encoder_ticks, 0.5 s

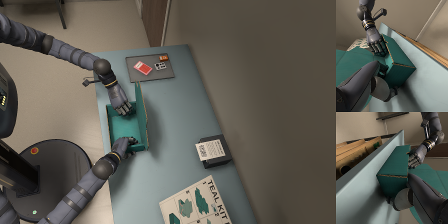R joints 12 46 -39 110 52 -33 -69, 504 -151 881, 70 1 -71, 1 100 3, 5, tips 15 35 124, 21 56 124, 4 55 125, -13 56 121, -27 56 110. L joints 24 29 -42 104 54 -56 -60, 504 51 887, 46 -7 -89, 4 100 -6, 25, tips 15 -29 123, 21 -68 125, 4 -71 125, -13 -68 122, -28 -69 109. Torso joints 778. Camera 429 -511 1873, 24 45 -86, 96 -25 14
2186,2567,1609,3301,2643,1673,1268,5,15,35,124,21,56,124,4,55,125,-13,56,121,-27,56,110,2324,2378,1567,3227,2662,1410,1365,25,15,-29,123,21,-68,125,4,-71,125,-13,-68,122,-28,-69,109,778

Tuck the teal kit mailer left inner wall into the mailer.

2186,2569,1599,3289,2661,1696,1242,0,16,48,120,21,53,123,4,52,123,-12,56,121,-27,54,109,2292,2392,1567,3248,2602,1475,1343,6,16,-41,120,20,-54,121,4,-65,124,-13,-63,122,-28,-65,109,778
